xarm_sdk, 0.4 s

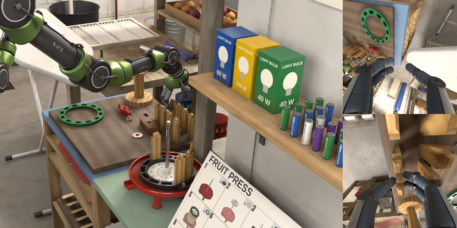R 704 57 894, -4 17 -98, -100 -7 3, 13, tips 0 -15 146, 12 15 147, -12 15 147. L 349 450 1034, 46 -26 -85, -4 95 -31, 24, tips 0 21 146, 12 -20 147, -12 -20 147. Base. Camera -115 -1528 1773, 41 79 -46, 90 -44 3
right.set_servo_cartesian([703.8, 56.9, 894.0, 178.1, 10.0, -86.5])
right.set_gripper_position(88)
right.move_thumb(0.0, -15.5, 145.5)
right.move_index(11.5, 14.6, 146.8)
right.move_middle(-11.5, 14.6, 146.6)
left.set_servo_cartesian([348.6, 449.8, 1033.9, -160.0, 25.1, -168.6])
left.set_gripper_position(160)
left.move_thumb(0.0, 20.9, 145.5)
left.move_index(11.5, -20.0, 146.6)
left.move_middle(-11.5, -20.0, 146.6)
base.move(0.0, 0.0, 0.0)

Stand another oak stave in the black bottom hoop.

right.set_servo_cartesian([703.7, 56.4, 907.6, 178.1, 10.0, -86.6])
right.set_gripper_position(0)
right.move_thumb(0.0, -7.6, 143.2)
right.move_index(11.5, 7.4, 144.6)
right.move_middle(-11.5, 8.4, 144.4)
left.set_servo_cartesian([348.6, 449.9, 1033.8, -160.0, 25.1, -168.6])
left.set_gripper_position(163)
left.move_thumb(0.0, 20.4, 145.6)
left.move_index(11.5, -20.4, 146.8)
left.move_middle(-11.5, -20.4, 146.8)
base.move(-0.1, 0.0, 0.0)
